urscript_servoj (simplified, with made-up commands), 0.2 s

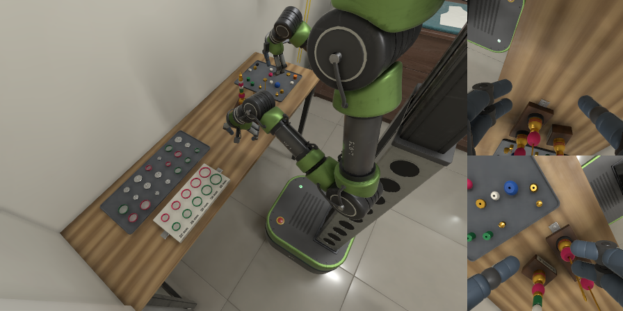R joints -13 -5 132 -25 -94 -147, 435 -183 997, 0 1 -100, -88 48 0, 50, tips 0 -34 133, 12 33 135, -12 34 135. L joints -12 -25 135 -11 -69 -140, 376 144 936, 10 -25 -96, 93 37 0, 71, tips 0 45 145, 12 -43 146, -12 -43 147. Torso joints 683. Base. Camera 29 603 1629, 38 -42 -82, -82 -57 -8
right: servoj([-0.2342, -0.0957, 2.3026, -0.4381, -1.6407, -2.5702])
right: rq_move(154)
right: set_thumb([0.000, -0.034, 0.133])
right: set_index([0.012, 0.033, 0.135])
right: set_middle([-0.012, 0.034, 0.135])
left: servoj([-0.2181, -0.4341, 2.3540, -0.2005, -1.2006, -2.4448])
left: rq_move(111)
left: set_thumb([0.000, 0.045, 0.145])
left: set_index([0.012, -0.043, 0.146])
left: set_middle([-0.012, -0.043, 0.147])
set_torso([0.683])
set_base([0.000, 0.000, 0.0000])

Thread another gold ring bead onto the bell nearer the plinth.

right: servoj([-0.0687, -0.1348, 2.2272, -0.4523, -1.5381, -2.5095])
right: rq_move(187)
right: set_thumb([0.000, -0.024, 0.129])
right: set_index([0.012, 0.023, 0.130])
right: set_middle([-0.012, 0.024, 0.131])
left: rq_move(110)
set_base([0.000, 0.000, -0.0001])
